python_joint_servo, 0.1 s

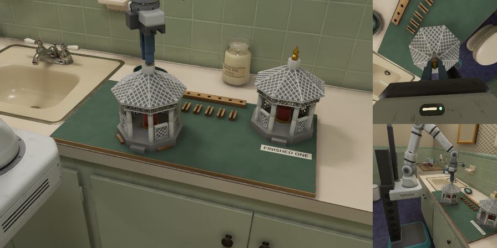R joints 28 12 122 0 47 14, 423 -196 1041, 0 0 -100, -68 -73 0, 14. Torso joints 535. Base. Camera -342 -560 1413, 78 27 -56, 34 -94 2
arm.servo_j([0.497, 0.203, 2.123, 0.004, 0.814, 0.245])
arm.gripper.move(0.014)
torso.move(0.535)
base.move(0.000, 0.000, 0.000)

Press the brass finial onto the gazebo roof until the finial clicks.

arm.servo_j([0.497, 0.226, 2.133, 0.004, 0.787, 0.245])
arm.gripper.move(0.000)
torso.move(0.534)
